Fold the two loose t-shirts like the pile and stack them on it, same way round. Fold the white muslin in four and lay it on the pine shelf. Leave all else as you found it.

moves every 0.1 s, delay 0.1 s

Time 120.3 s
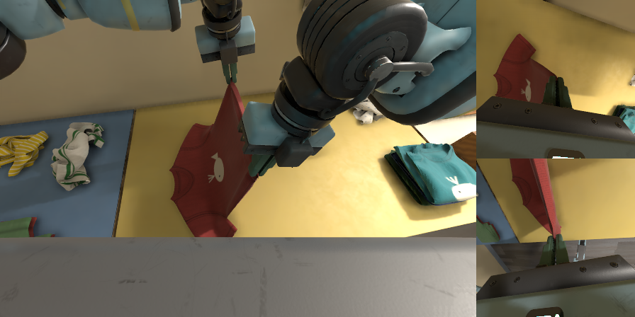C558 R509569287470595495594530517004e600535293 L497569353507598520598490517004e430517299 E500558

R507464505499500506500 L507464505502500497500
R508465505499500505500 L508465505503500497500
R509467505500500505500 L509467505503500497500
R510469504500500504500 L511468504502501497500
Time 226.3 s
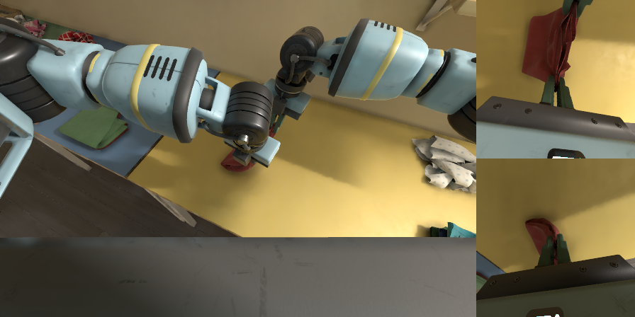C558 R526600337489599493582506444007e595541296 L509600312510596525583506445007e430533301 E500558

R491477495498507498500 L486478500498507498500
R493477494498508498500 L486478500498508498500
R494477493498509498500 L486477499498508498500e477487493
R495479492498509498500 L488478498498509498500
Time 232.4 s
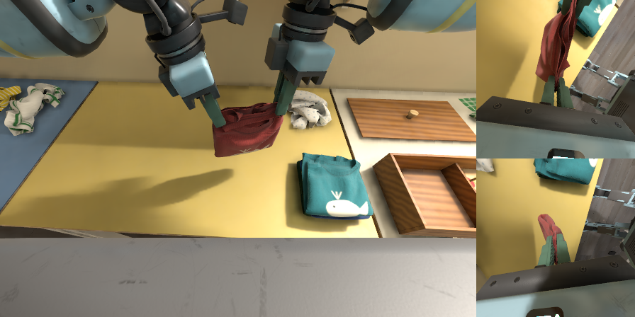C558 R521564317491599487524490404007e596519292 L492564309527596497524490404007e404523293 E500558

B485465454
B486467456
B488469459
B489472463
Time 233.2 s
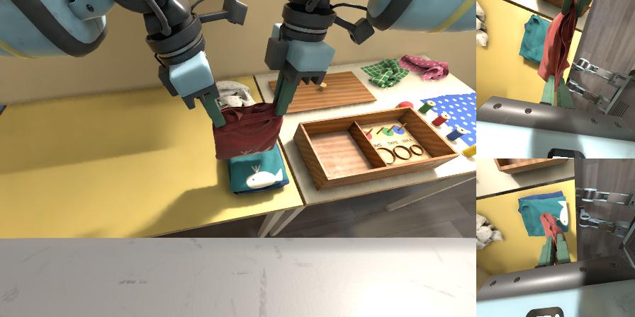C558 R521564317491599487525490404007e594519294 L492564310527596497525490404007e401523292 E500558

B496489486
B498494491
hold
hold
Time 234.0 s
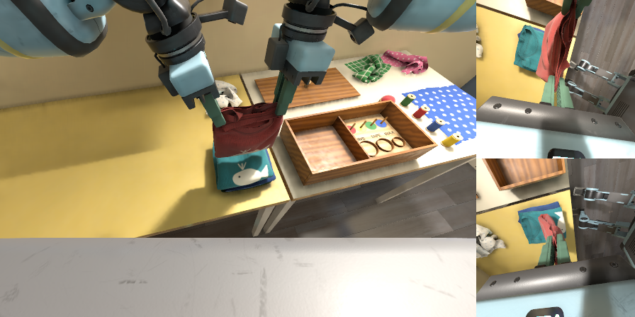C558 R521564317491599487524489404007e596519292 L492564310527596497524490404007e403523293 E500558

hold
hold
hold
hold
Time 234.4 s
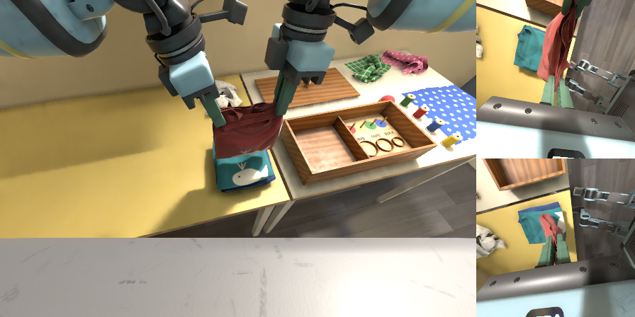C558 R521564317491599487524489404007e596518292 L492564310527596497524490404007e404523293 E500558

hold
R501500495498500500500 L501500495498500500500
R503501489496500499500 L502500489496500499500
R504501484495500498500 L504501484495500498500
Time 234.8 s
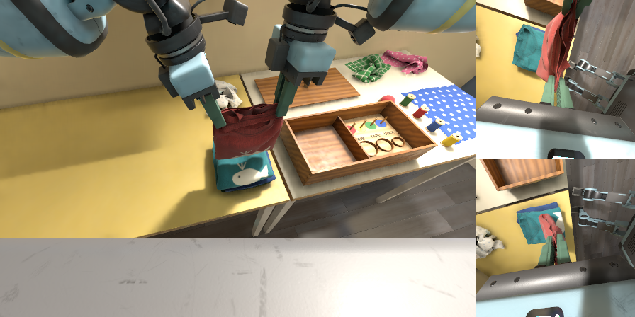C558 R521564315491598485525488404007e597519292 L492564308527596495525488404007e404523293 E500558

R505501481493500498500 L505502482493500498500
R505503480492501498500 L505503480492501498500
R505505480492501498500 L505504480492501498500
R504508482492500498500 L504507482492500498500
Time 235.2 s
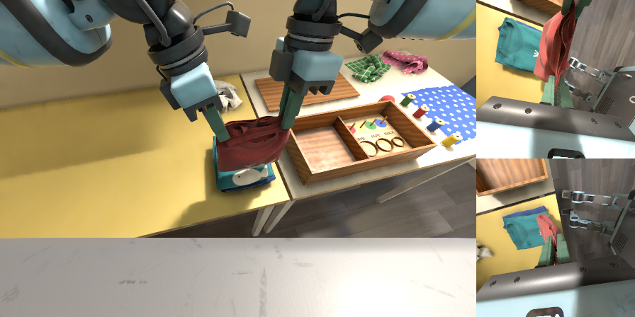C558 R524565306494596474523476406007e599520292 L495565299531594484523476406007e403526293 E500558

R504510485492500498500 L504509484492500498500
R503509488493500499500 L503509489494500498500
R502507492495500499500 L502508492495500499500
R501504496 L501504495
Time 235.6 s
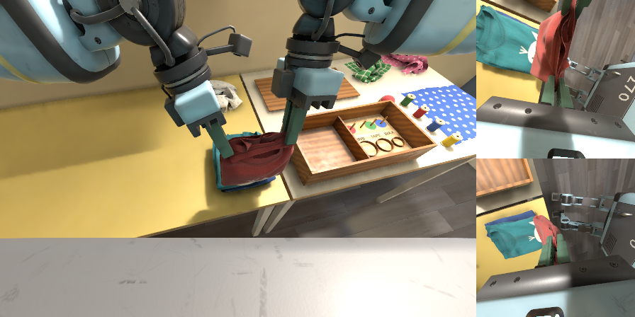C558 R525568301496594465523467408007e599522292 L496568294533591476523468408007e403529294 E500558

hold
hold
hold
R500500500
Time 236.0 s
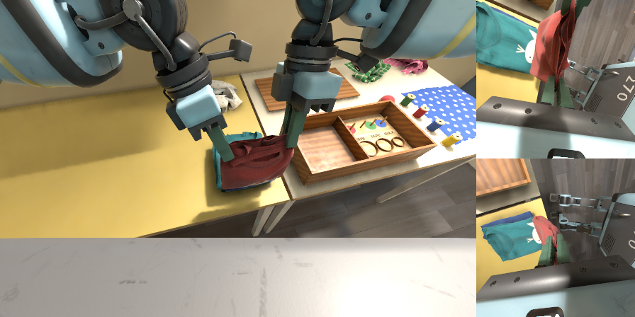C558 R525569301496593464523466409007e599523292 L496569293533591475523466409007e403530294 E500558

hold
hold
hold
hold
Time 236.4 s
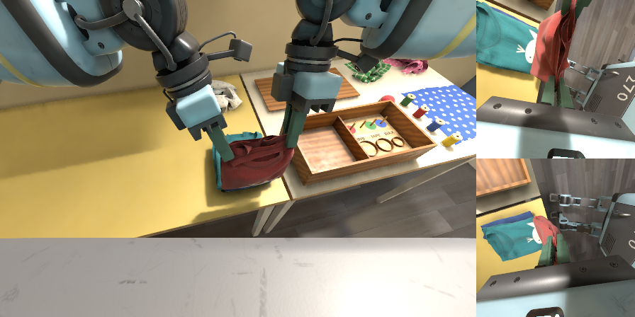C558 R525569301496593464523466409007e599523292 L496569293533591475523466409007e403530294 E500558

R500503501 L500504501
R500507502499500500500 L499507502499500499500
R500509503 L499509503
R499510504 L499510504499500500500
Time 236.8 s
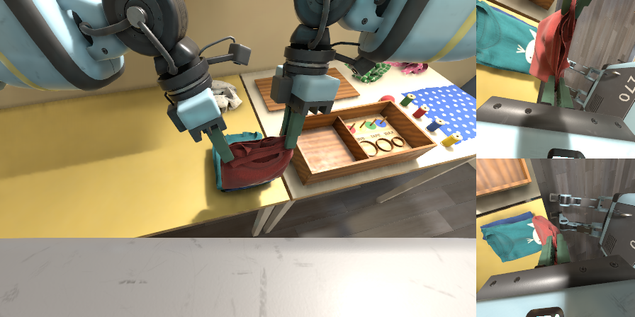C558 R525572301496593463523465409007e599525292 L496571294534591474523465409007e403532294 E500558

R498509506499500499500 L499510506499500500500
R498508509 L498509510
R497507513499500500500 L497506513499500500500
R497506515498500500500 L496505515498500500500
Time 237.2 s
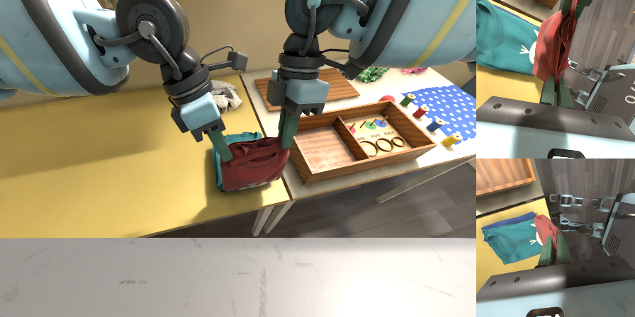C558 R524575305497593462523464410007e596527294 L495575298534590473523464410007e403535294 E500558

R497505516 L496504516e502502501
R496504517499500499500 L496504517499500499500e500501500
R496503518499500499500 L496504518499500499500
R496504519498500500500 L496505519498500500500
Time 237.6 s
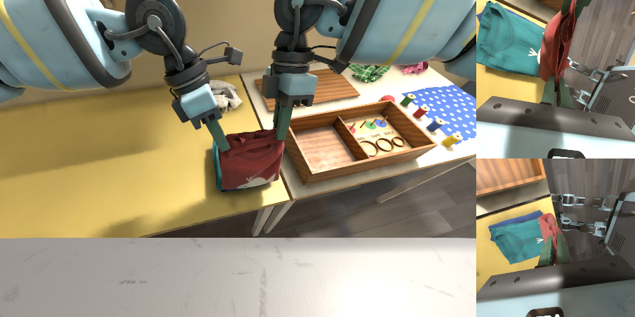C558 R522577313498592460523462410007e591528296 L493577305534589471523462410007e403536294 E500558

R496506519498500500500 L496506519498500500500
R496508519498500499500 L496507519498500499500
R496509519 L496509519498500499500
R496510519498500499500 L495510519
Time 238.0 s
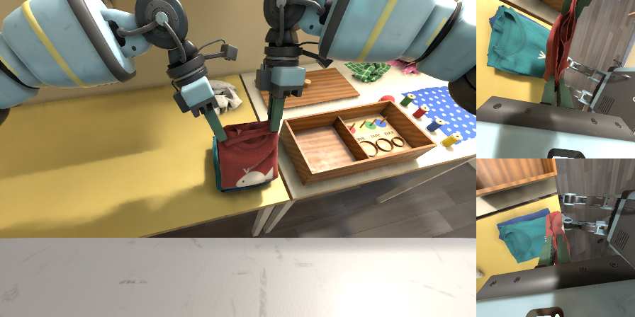C558 R521580321498590457522459412007e584531299 L492580314535588467522458412007e405539295 E500558

R496512518 L496512518498500500500
R496513516498500500500 L496513517
R497514515498500499500 L496514516498500499500
R497515515498500499500 L497514515498500499500
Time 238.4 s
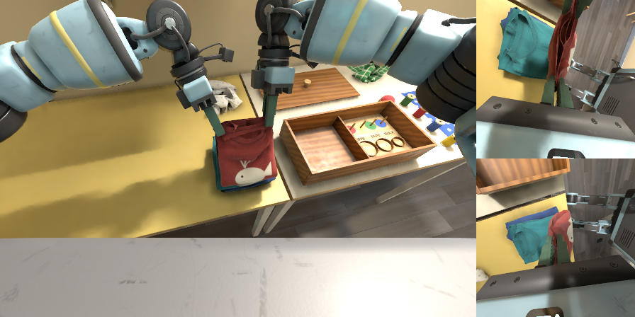C558 R519585328499589454522456413007e576534301 L490585321536587465522456413007e408542296 E500558

R497516514498500499500 L497516513498500500500
R497515513498500499500 L497516513498500500500
R497515511498500499500 L497515511498500499500
R498515509498500500500 L498515509498500499500
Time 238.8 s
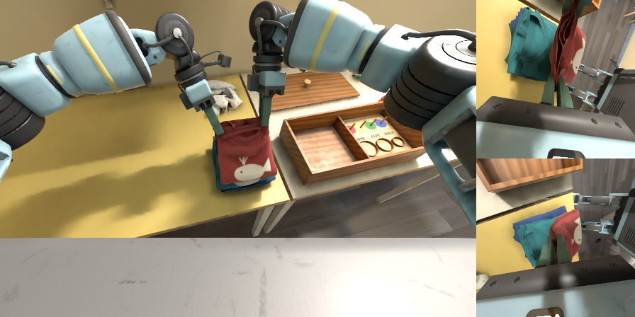C558 R518592334500587451521452415007e567539302 L489592327536585462522453415007e411546297 E500558

R499515507498500500500 L498515508498500500500
R499515507498500499500 L498515507498500500500
R498514506498500499500 L499514505498500499500
R498513505 L498513505
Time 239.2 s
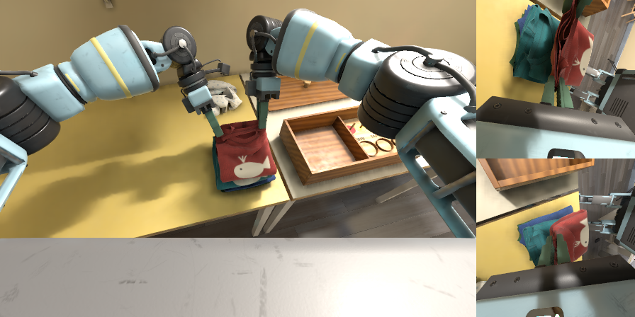C558 R517599337500586448521449416007e559543301 L488599330537583459521450416007e414550298 E500558

R499512504499500499500 L499512504499500500500
R500511504498500499500 L499511503498500500500
R499510503 L499509503
R499507502 L499507503499500500500
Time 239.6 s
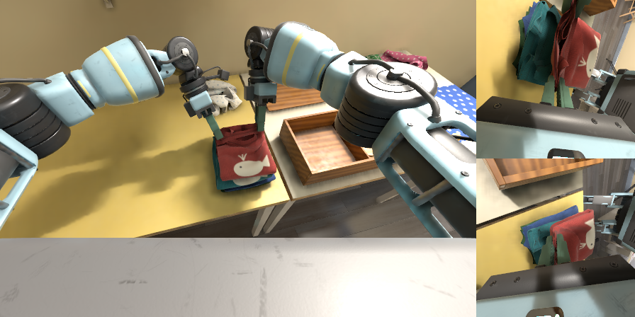C558 R517603339501584446521447417007e553546301 L487603331537582457521448417007e415552298 E500558

R500504501 L500504502
hold
hold
hold
R500500500499500500500
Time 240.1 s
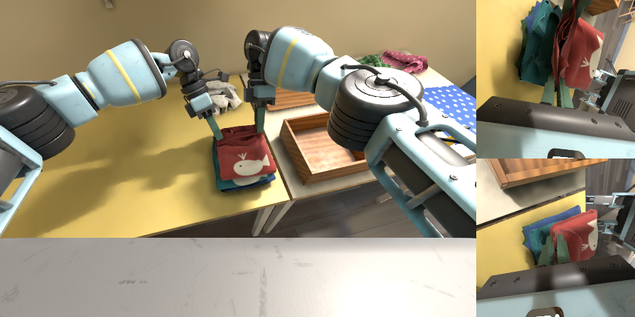C558 R516605339501585447521448417007e550548300 L487604332537582457521447418007e416553298 E500558

hold
hold
hold
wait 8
R500500500501500500509 L500501500501500500509
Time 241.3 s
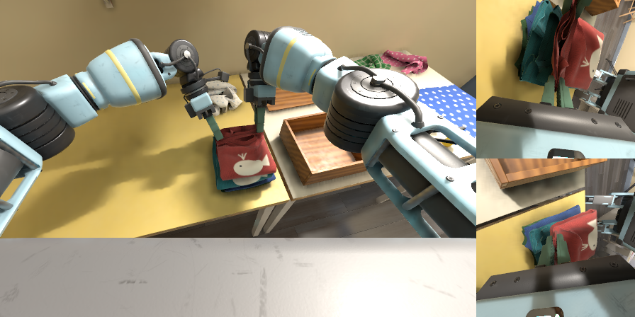C558 R516605339501584446521447418007e549548300 L487604332537582457521447418007e416553298 E500558

R500501500503500500519 L500501499502500500519
R501501499505500501500 L500501498505500501500
R501500497508500502525 L501500497508500502507
R501499496511500503500 L501499496510500503500e488490498
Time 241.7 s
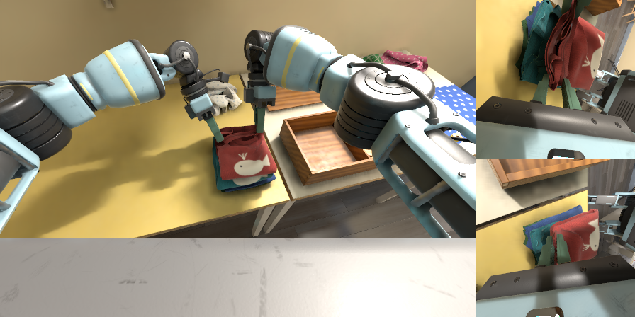C558 R517605339501586450521451416011e555547301 L487605331537584460521451416026e415553297 E500558

R501501497512500504500 L501500497512500503500e488489498
R499503501512500504500 L500502502513500503500
R498503505511500503500 L499504506512500503500
R497504511510500503500 L497505511510500503500
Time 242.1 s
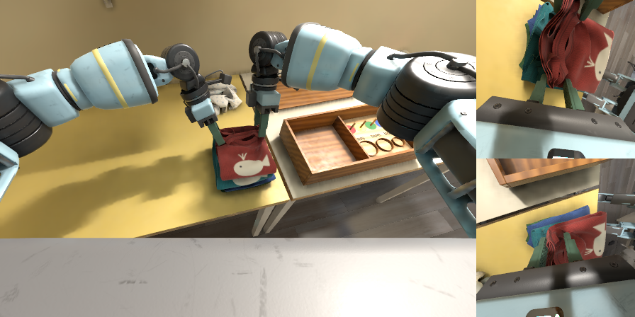C558 R517605338496594465523467409032e571543301 L488605331533591476523467408032e410549297 E500558

R496504515509500502500 L496504515509500502500
R495503517509500502500 L495503518509500502500
R495503519509500502500 L495502519509500502500
R496502520508500502500 L495502519508500502500
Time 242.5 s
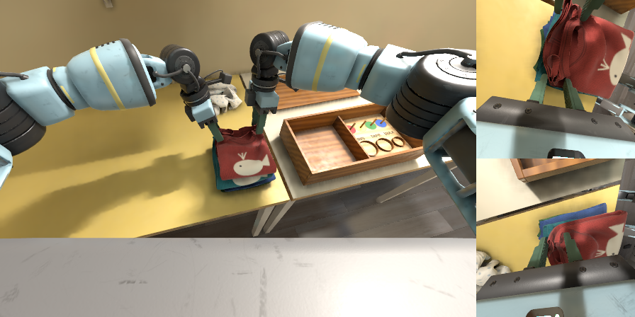C558 R515607345492598481524483404032e573542301 L486607338529595491524483404032e409547296 E500558

R495502520507500502500 L495501520507500502500
R495501520506500502500 L495501520506500502500
R495500519505500501500 L495500520505500501500
R495498518505500501500 L496498518504500501500
